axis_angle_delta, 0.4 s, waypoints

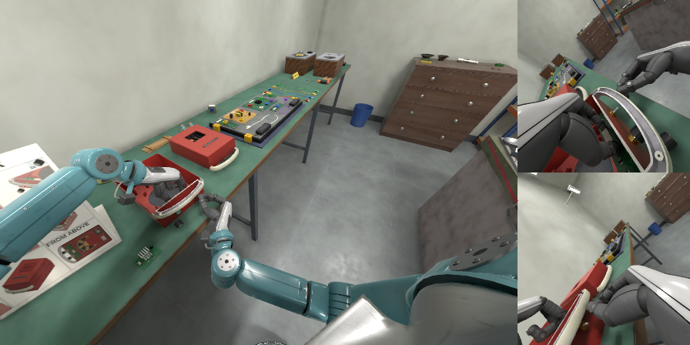R 571 -53 46, 90 43 0, 43 -90 -7, 0, tips 29 43 122, 20 56 126, 6 46 122. L 620 21 50, 1 1 -100, -37 93 0, 9, tips 16 -29 124, 15 -63 124, 6 -45 62. Base. Head -29 43. Camera 182 -39 484, 64 -35 -68, -48 -88 0

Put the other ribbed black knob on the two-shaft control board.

right position: 0.2 0.1 -0.2; rotation: -0.11 0.64 0.76 0.3; gripper: 6.5; thumb: -1.0 -5.0 0.2; index: -0.7 5.2 -0.3; middle: 0.0 -0.4 -4.7
left position: -0.2 0.0 -2.1; rotation: -0.12 0.85 -0.52 0.6; gripper: 0.0; thumb: 0.6 -4.5 -2.5; index: 0.9 4.1 -2.5; middle: 0.0 0.0 0.0
base: 0.0 0.0 0.0
